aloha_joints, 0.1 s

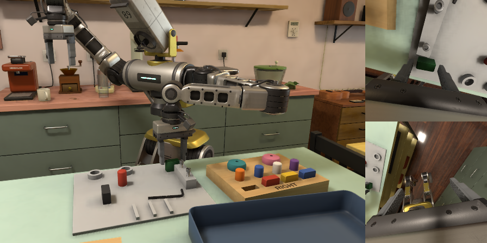R joints 154 38 -120 97 138 -99 50, 359 -185 323, 0 0 -100, 0 -100 0, 110. L joints 81 73 -80 135 -91 93 119, 306 257 47, 0 0 -100, 84 -55 0, 58. Torso joints 361. Base. Camera 1003 766 408, -80 -54 -27, -56 83 1
[1.409, 1.280, -1.390, 2.365, -1.581, 1.621, 2.072, 0.53, 2.689, 0.665, -2.102, 1.701, 2.413, -1.733, 0.868, 1.00, 0.361, 0.000, 0.000, 0.000]

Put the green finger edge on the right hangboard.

[1.388, 1.282, -1.403, 2.368, -1.610, 1.601, 2.073, 0.53, 2.689, 0.665, -2.102, 1.701, 2.412, -1.733, 0.869, 1.00, 0.361, 0.000, 0.000, 0.000]
